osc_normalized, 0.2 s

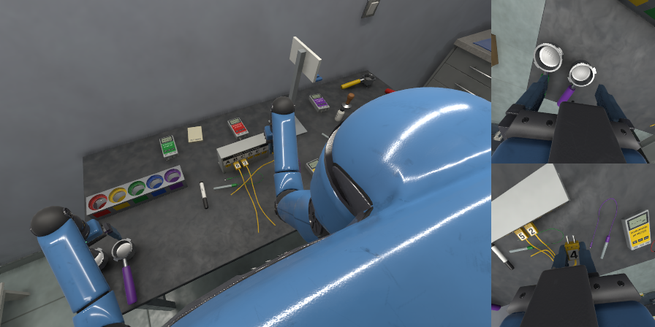R 456 -495 172, 3 -2 -100, -48 -87 0, 24. L 527 202 142, 0 0 -100, 0 -100 0, 94. Base. Camera 87 -46 880, 45 -36 -82, -62 -78 0

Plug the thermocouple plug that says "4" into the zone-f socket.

[0.072, -0.031, -0.230, 0.035, 0.039, 0.160, 1.00, 0.000, 0.000, 0.000, 0.000, 0.000, 0.000, -1.00, 0.000, 0.000, 0.000]
